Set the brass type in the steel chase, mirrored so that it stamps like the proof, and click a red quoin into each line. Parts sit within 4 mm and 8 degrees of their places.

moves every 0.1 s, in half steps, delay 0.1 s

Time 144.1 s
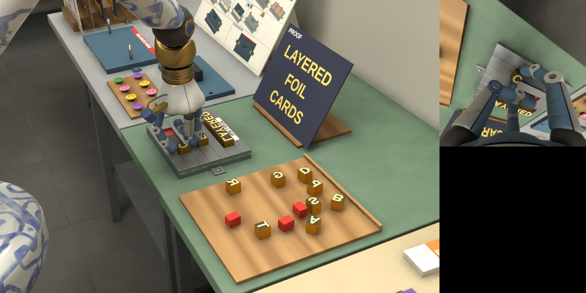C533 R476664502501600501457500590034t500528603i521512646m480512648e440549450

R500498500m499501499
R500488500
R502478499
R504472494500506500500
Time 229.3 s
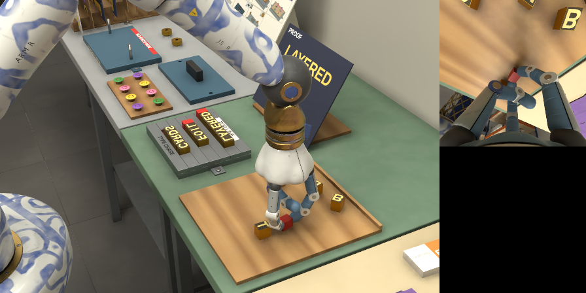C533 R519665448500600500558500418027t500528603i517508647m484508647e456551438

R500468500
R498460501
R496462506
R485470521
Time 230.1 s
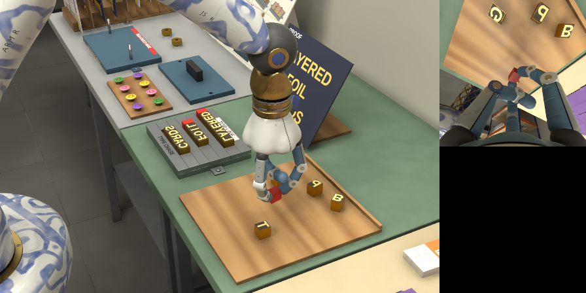C533 R513655457501600500556500417027t500528602i517508647m484508647e448546440

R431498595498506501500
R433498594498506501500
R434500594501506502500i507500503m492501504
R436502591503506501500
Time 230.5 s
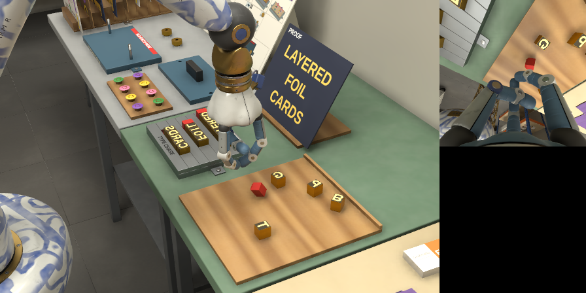C533 R499655477500600499552499415016t500528603i507508643m494507643e439544448

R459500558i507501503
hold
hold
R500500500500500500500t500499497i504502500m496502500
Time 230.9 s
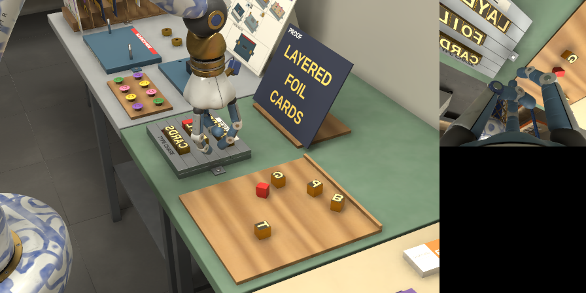C533 R490655490500600500550500413025t500528603i515508646m485509647e435544453

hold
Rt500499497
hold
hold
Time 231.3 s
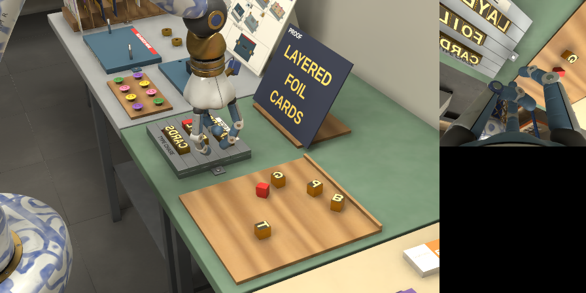C533 R490655490500600500550500413030t500527600i518510646m482510647e435544453

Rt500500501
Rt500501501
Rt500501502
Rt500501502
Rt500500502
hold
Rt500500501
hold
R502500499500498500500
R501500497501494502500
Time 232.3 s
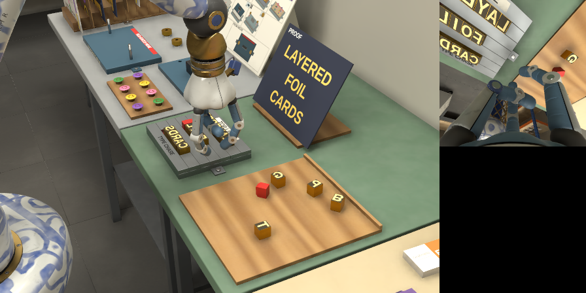C533 R490655490500600500550500414031t500528603i518510646m482511647e435544453

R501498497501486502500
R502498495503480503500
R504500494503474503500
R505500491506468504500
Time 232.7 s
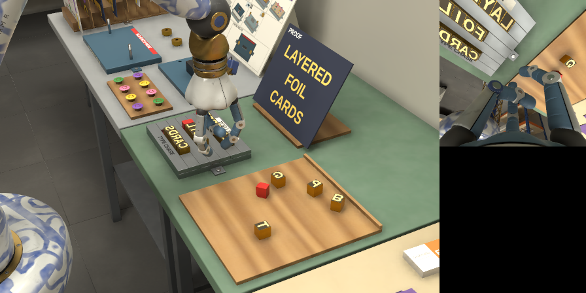C533 R490655489498600501560502420031t500528603i518510646m482511647e436544452

R507500491507462506500
R506500489507456506500
R508502488509452505500
R509500485510446504500
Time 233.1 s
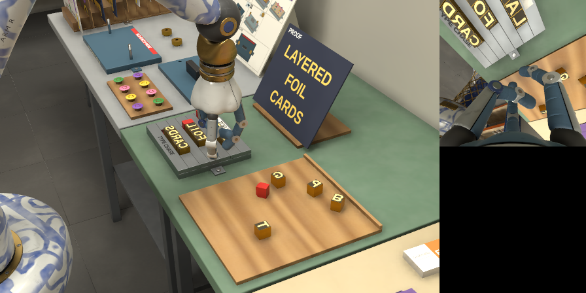C533 R491655487494600505581508442031t500528603i518510646m482511647e440544448

R511500485513440505500
R513500484515436505500
R514502481519432503500
R516502481520428502500
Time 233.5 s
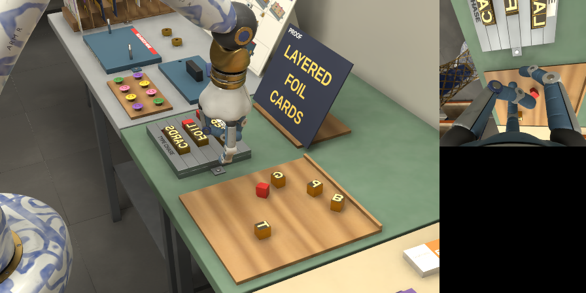C533 R494655484487599510598515485031t500528603i518510646m482511647e446545442

R518502480522426502500
R520504479524424501500
R520504479528422499500
R520504481530420499500
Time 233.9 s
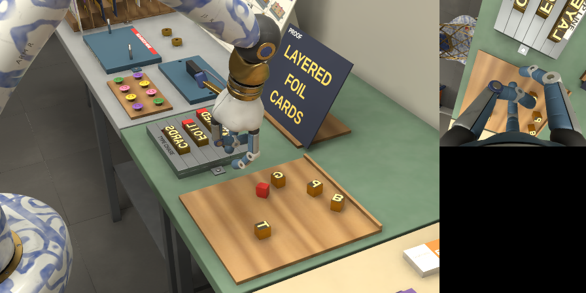C533 R497656480478596517590513542031t500528603i518510646m482511647e453548435

R522506480531420496500
R524506479535422495500
R523506482536422494500
R524506484538424493500e543542452
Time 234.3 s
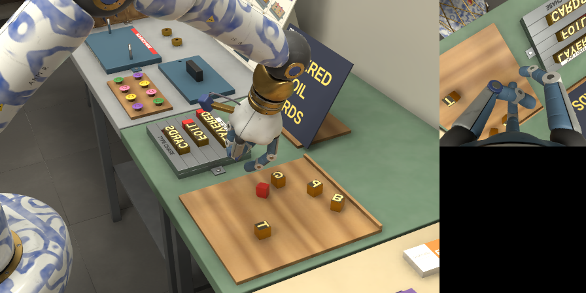C533 R502657476468592524551495586031t500528603i518510646m482511647e462554426

R523508486537426491500
R523508486539430490500
R521506489541434490500
R521506489540436488500
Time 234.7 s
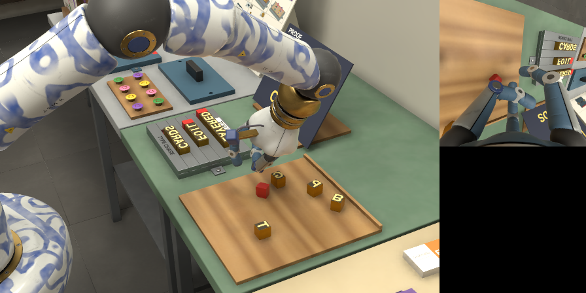C533 R506658473459586530498466594031t500528603i518510646m482511647e471563417

R520506490539440489500
R519506492539444489500
R517506493536450488500
R515504494534454488500
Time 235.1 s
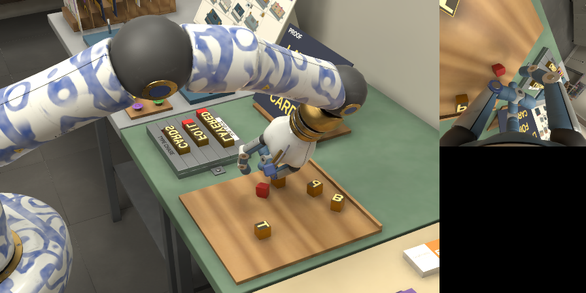C533 R511660471452580535457444570031t500528603i518510646m482511647e477574411

R514502497532458489500
R512504497530464490500
R509502496527470491500
R507502497523474493500
